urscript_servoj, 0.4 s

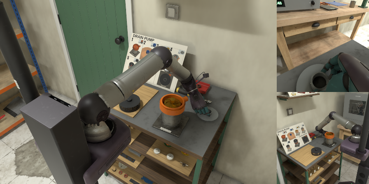R joints 13 79 9 54 121 -72 -3, 632 -256 24, 30 -41 -86, -81 -58 0, 26, tips 15 17 124, 16 72 125, 6 44 72, -10 40 64, -21 39 58. Torso joints 813. Base. Camera -318 -475 896, 64 46 -62, 56 -83 -4
servoj([0.2276, 1.3852, 0.1517, 0.9390, 2.1164, -1.2548, -0.0598])
rq_move(187)
set_thumb([0.015, 0.017, 0.124])
set_index([0.016, 0.072, 0.125])
set_middle([0.006, 0.044, 0.072])
set_ring([-0.010, 0.040, 0.064])
set_little([-0.021, 0.039, 0.058])
set_torso([0.813])
set_base([0.000, 0.000, 0.0000])

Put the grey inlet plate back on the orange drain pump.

servoj([0.2271, 1.2021, 0.1375, 1.1179, 2.1059, -1.2132, -0.1047])
rq_move(227)
set_thumb([0.016, 0.033, 0.121])
set_index([0.016, 0.057, 0.122])
set_middle([0.007, 0.044, 0.067])
set_ring([-0.009, 0.040, 0.059])
set_little([-0.020, 0.040, 0.054])
set_base([0.000, 0.000, -0.0001])
